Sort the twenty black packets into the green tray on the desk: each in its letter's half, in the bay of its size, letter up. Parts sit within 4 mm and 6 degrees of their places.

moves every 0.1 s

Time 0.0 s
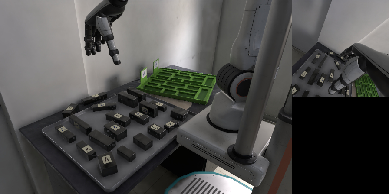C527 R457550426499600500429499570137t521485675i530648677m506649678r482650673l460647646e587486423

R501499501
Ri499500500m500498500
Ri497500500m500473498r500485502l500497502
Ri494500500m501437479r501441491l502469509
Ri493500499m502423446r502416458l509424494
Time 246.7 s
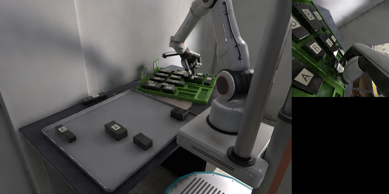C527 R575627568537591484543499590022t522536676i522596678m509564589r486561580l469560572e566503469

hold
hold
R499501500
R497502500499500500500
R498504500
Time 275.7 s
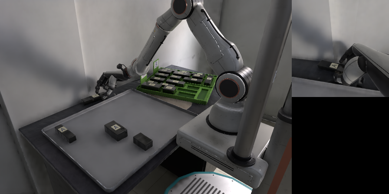C527 R430633514447580472436484576032t521529676i522604678m509562605r486557594l470555585e537512464

R500505500
R501504499
hold
hold
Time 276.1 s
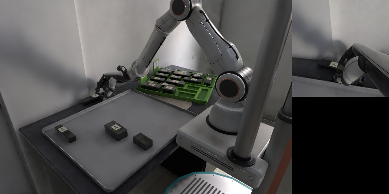C527 R430635514447580472436484576032t521529676i522604678m509562605r486557594l470555585e536513465

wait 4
R501499501
hold
hold
hold
Rt500506500i499495500
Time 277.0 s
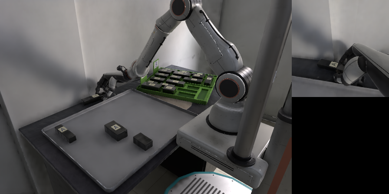C527 R430635514447580472436484576032t521529676i522604678m509562605r486557594l470555585e536513465

Rt500511500i499490500
Rt500512500i500488500
Rt501507499i501493499m500500499r500500499l501500499
Rt502518495i503482494m500500496r500500496l501501497
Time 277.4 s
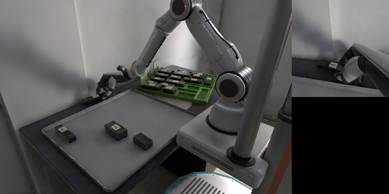C527 R430635514447580472436484576020t521538676i522596678m509562605r486557593l470555584e536513465

Rt503531490i505469489m500499495l501501496
Rt503536487i505466487m500500495r500500496l501501496
Rt504537488i505466488m500500495r500500496l501501496
Rm500500496r500500496
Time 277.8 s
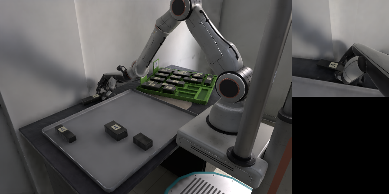C527 R430635514447580472436484576017t521540676i522594677m509562598r486557588l470557579e536513465

Rm500500496r500501496l500501497
Rt504536487m500500496r500501496l500501497
R501497500i505465488m500500496r500501496l500501497
R502494500500499500500m500500496r500501496l500501497
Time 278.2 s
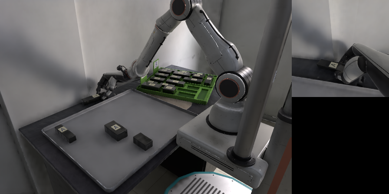C527 R430635514447580471436484575017t521540676i521595677m509562593r486558583l470558575e536513465

R505487500500498500500
R511479500500496500500t505535487i506465487m500501497r499502498l500501498
R521471501500494500500
R533466501500491500500m500502498r499502498
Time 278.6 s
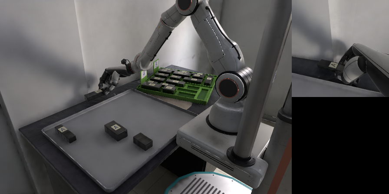C527 R436625515449580469432484571017t521540676i521595677m509563590r486560580l469559573e542509463

R544467501500489500500
R552478501499489500500
R553495501499489500500
R552512501498488500500
